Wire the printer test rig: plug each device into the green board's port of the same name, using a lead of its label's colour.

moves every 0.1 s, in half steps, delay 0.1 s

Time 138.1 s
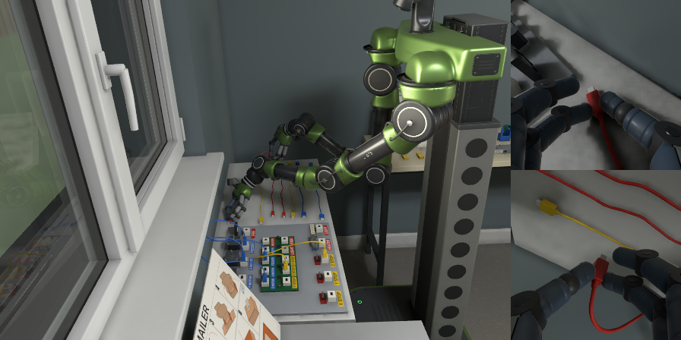C526 R506692682450586512538534414009t500491644i512523646m488511644e608693629 L461715597459550424434541563010t500511645i512477647m488491643e556662568

L501500498t500483492
hold
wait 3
R499496490 L505480494505494503500
R499494482 L509460489511488507500
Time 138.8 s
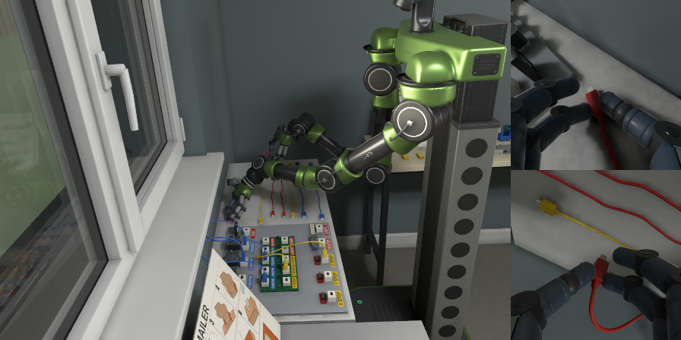C526 R505692682450586512538534414009t500491644i512523646m488511644e608693629 L461715597459550424434541563010t500511645i512477647m488491643e556662568

R496492474 L518446482523476514500
R497490468 L527442473532466517500
R495488464 L534448469540458523500
R493488456 L538452466543454527500
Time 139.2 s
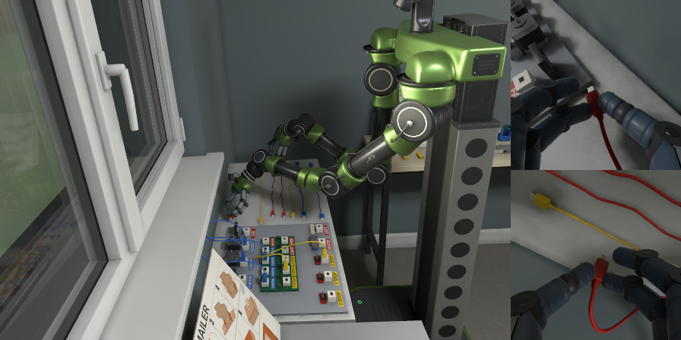C526 R504691677450586512537534414009t500491644i512523646m488511644e609693629 L466705593468561427419522554010t500511645i512477647m488491643e559668563

R492486452499498498500 L538454466546452528500
R491486448 L538452466547452530500
R490484445 L537444464547454530500
R492484444 L539436463547454532500
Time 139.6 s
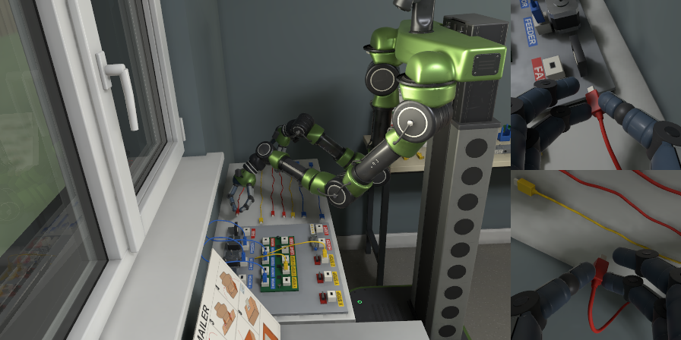C526 R503689670451586512538533414009t500491644i512523646m488511644e608693629 L471699588474573436407498536010t500511645i512477647m488491643e563673558

R491484442 L544426458545456532500
R491484442 L548420452545456532500
R491484442 L555424446545454532500
R489484443 L562436442547454530500
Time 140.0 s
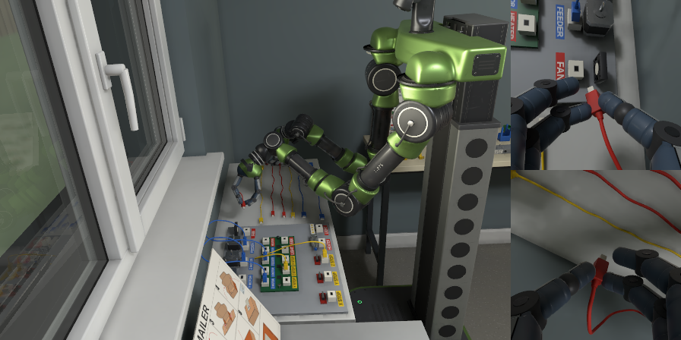C526 R501687660451586512538533414009t500491644i512523646m488511644e606693629 L478687582474583451404474508010t500511645i512477647m488490643e568678552

R489484443 L569456438548454529500
R491484442 L575474436548454527500
R491484442 L577490435548454527500
R491484442 L579500435549452525500
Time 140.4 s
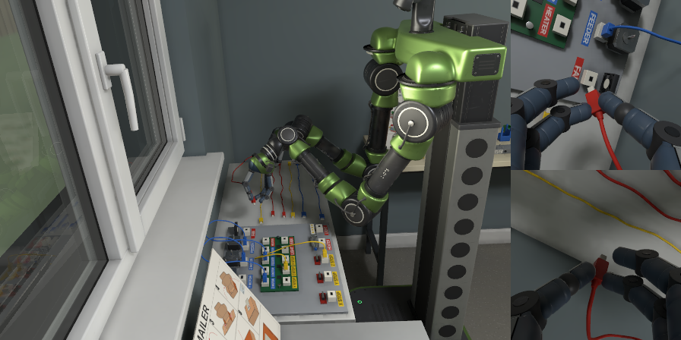C526 R499684650451586511538533414009t500491644i512523646m488511644e604693629 L491681571469590471413460471010t500511645i512477647m488490643e576684545

R491484442 L577508435549452525500
R492486444 L574512434549452525500
R493488448 L572518435548454527500
R492488452501500502500 L572524433546454528500
